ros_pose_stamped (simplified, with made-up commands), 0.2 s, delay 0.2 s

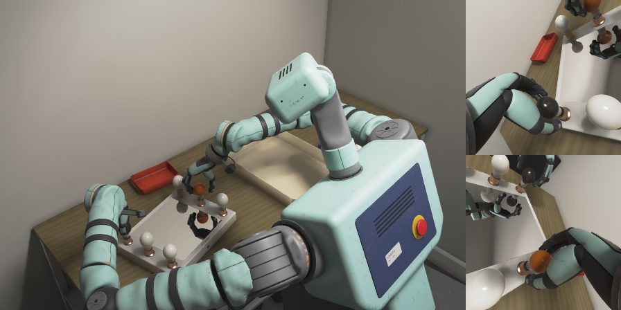R 613 -2 91, -1 -1 -100, 75 67 -1, 44, tips 12 11 104, 18 68 105, 4 68 105. L 649 240 93, -1 1 -100, -80 60 1, 44, tips 13 -11 104, 18 -68 105, 4 -68 105. Base. Camera -232 676 995, 58 -56 -59, -71 -70 -4
right_pose: {position: {x: 0.6131, y: -0.0017, z: 0.0906}, orientation: {x: -0.408, y: -0.913, z: 0.005, w: 0.002}}
right_gripper: {position: 0.0439}
right_thumb: {thumb_x: 0.0125, thumb_y: 0.0113, thumb_z: 0.1042}
right_index: {index_x: 0.0178, index_y: 0.0678, index_z: 0.1053}
right_middle: {middle_x: 0.0036, middle_y: 0.0677, middle_z: 0.1052}
left_pose: {position: {x: 0.6489, y: 0.2397, z: 0.0926}, orientation: {x: 0.445, y: -0.895, z: -0.006, w: 0.001}}
left_gripper: {position: 0.0444}
left_thumb: {thumb_x: 0.0126, thumb_y: -0.0111, thumb_z: 0.1043}
left_index: {index_x: 0.0176, index_y: -0.0682, index_z: 0.1051}
left_middle: {middle_x: 0.0035, middle_y: -0.0679, middle_z: 0.1048}
base: {forward: 0.0000, left: 0.0000, turn_left: 0.000}

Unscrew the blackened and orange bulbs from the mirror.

right_pose: {position: {x: 0.6154, y: -0.0012, z: 0.0914}, orientation: {x: -0.764, y: -0.645, z: 0.003, w: 0.000}}
right_gripper: {position: 0.0442}
right_thumb: {thumb_x: 0.0121, thumb_y: 0.0117, thumb_z: 0.1042}
right_index: {index_x: 0.0178, index_y: 0.0680, index_z: 0.1054}
right_middle: {middle_x: 0.0037, middle_y: 0.0676, middle_z: 0.1052}
left_pose: {position: {x: 0.6502, y: 0.2399, z: 0.0931}, orientation: {x: 0.012, y: -1.000, z: 0.000, w: 0.000}}
left_gripper: {position: 0.0443}
left_thumb: {thumb_x: 0.0125, thumb_y: -0.0118, thumb_z: 0.1043}
left_index: {index_x: 0.0178, index_y: -0.0685, index_z: 0.1055}
left_middle: {middle_x: 0.0035, middle_y: -0.0680, middle_z: 0.1048}
